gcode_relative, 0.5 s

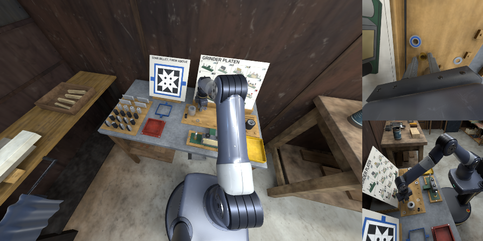R 629 167 30, 0 0 -100, -91 -42 0, 28. Base. Camera 13 171 703, 57 13 -81, 22 -97 0

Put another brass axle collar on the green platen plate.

G91 G1 X0.9 Y0.0 Z-6.7 A-0.1 B0.1 C0.0 S15.1
